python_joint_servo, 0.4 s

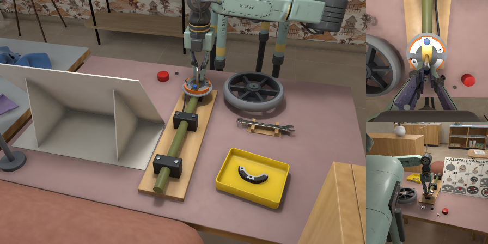R joints -17 106 75 115 69 97 98, 528 -288 899, 0 0 -100, -33 -94 0, 11. Torso joints 565. Base. Camera 1403 -389 1459, -75 4 -66, 7 100 -3
arm.servo_j([-0.292, 1.843, 1.303, 2.003, 1.210, 1.692, 1.706])
arm.gripper.move(0.011)
torso.move(0.565)
base.move(0.000, 0.000, 0.000)

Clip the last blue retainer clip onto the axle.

arm.servo_j([-0.292, 1.833, 1.319, 2.009, 1.223, 1.681, 1.706])
arm.gripper.move(0.000)
